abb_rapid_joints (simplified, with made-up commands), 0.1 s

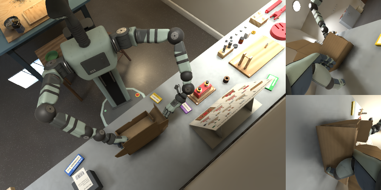R joints 107 19 29 95 -9 7 -128, 569 -63 25, 65 -2 -76, -11 99 -13, 5, tips 13 29 103, 17 48 103, 4 46 105, -11 46 102. L joints 106 58 37 86 -3 -44 -118, 509 257 61, 18 -30 -94, -13 94 -33, 48, tips 13 -9 104, 18 -69 105, 3 -70 105, -11 -70 102. Torso joints 775. Base. Camera 903 73 1170, -47 8 -88, 43 89 -15
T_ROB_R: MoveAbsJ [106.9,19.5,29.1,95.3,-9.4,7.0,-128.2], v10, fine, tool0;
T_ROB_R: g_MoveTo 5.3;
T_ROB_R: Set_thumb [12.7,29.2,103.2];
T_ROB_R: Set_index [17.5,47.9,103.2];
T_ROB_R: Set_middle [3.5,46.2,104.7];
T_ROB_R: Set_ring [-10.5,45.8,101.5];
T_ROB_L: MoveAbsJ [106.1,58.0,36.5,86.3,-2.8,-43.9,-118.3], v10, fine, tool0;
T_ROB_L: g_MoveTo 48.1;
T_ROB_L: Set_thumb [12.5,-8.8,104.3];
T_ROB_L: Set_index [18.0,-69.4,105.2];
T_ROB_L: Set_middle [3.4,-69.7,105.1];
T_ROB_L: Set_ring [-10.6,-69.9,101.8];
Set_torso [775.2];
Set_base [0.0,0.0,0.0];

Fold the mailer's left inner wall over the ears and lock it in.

T_ROB_R: MoveAbsJ [106.4,19.4,29.1,95.1,-9.7,7.3,-128.5], v30, fine, tool0;
T_ROB_R: g_MoveTo 0.0;
T_ROB_R: Set_thumb [14.8,43.3,97.6];
T_ROB_R: Set_index [17.3,46.0,102.8];
T_ROB_R: Set_middle [3.9,39.3,101.1];
T_ROB_R: Set_ring [-10.3,45.0,101.3];
T_ROB_L: MoveAbsJ [100.3,58.4,42.5,86.9,-9.5,-44.3,-113.9], v300, fine, tool0;
T_ROB_L: g_MoveTo 48.6;
T_ROB_L: Set_thumb [12.3,-8.4,104.4];
T_ROB_L: Set_middle [3.4,-69.6,105.5];
T_ROB_L: Set_ring [-10.6,-70.1,101.8];
